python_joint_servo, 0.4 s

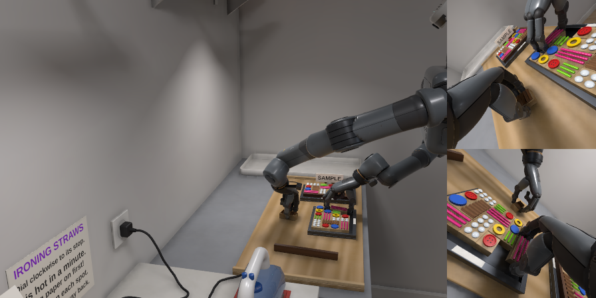R joints -9 34 -55 117 -28 -62 66, 392 -85 41, 11 -1 -99, 99 6 11, 62, tips 16 6 123, 27 85 125, 6 84 125, -13 42 57. L joints 68 25 -89 61 123 -46 -74, 566 -12 35, 0 0 -100, 19 98 0, 32, tips 17 -23 124, 26 -71 125, 6 -71 125, -13 -40 66. Torso joints 780. Base. Camera 280 1515 709, 33 -91 -26, -94 -33 -3
right.servo_j([-0.155, 0.591, -0.963, 2.042, -0.488, -1.081, 1.151])
right.gripper.move(0.062)
right.move_thumb(0.016, 0.006, 0.123)
right.move_index(0.027, 0.085, 0.125)
right.move_middle(0.006, 0.084, 0.125)
right.move_ring(-0.013, 0.042, 0.057)
left.servo_j([1.191, 0.443, -1.553, 1.064, 2.141, -0.798, -1.287])
left.gripper.move(0.032)
left.move_thumb(0.017, -0.023, 0.124)
left.move_index(0.026, -0.071, 0.125)
left.move_middle(0.006, -0.071, 0.125)
left.move_ring(-0.013, -0.040, 0.066)
torso.move(0.780)
base.move(0.000, 0.000, 0.000)

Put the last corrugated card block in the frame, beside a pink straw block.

right.servo_j([-0.156, 0.592, -0.963, 2.042, -0.489, -1.080, 1.152])
right.gripper.move(0.069)
right.move_thumb(0.016, 0.003, 0.123)
right.move_index(0.027, 0.088, 0.125)
right.move_middle(0.006, 0.088, 0.125)
right.move_ring(-0.013, 0.042, 0.058)
left.servo_j([1.191, 0.442, -1.552, 1.062, 2.141, -0.798, -1.287])
left.gripper.move(0.013)
left.move_thumb(0.017, -0.033, 0.121)
left.move_index(0.026, -0.067, 0.124)
left.move_middle(0.006, -0.066, 0.123)
left.move_ring(-0.013, -0.040, 0.062)
